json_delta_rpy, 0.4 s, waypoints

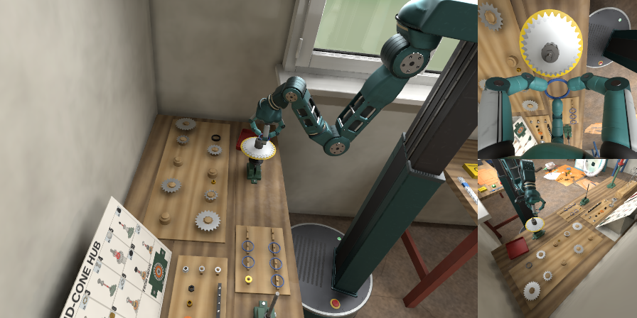R 425 60 227, 0 1 -100, -93 36 1, 36, tips 0 -26 136, 23 13 136, -23 13 136. Base. Camera 321 980 914, 15 -74 -66, -95 -29 11

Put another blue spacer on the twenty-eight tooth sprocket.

{"arm": {"position": {"x": 20.6, "y": -42.1, "z": -26.6}, "rotation": {"roll": -0.6, "pitch": -0.4, "yaw": -5.7}, "grip": 0.14, "thumb": {"thumb_x": 0.0, "thumb_y": 5.8, "thumb_z": -2.9}, "index": {"index_x": -11.0, "index_y": -6.0, "index_z": -6.1}, "middle": {"middle_x": 11.0, "middle_y": -6.0, "middle_z": -6.1}}}
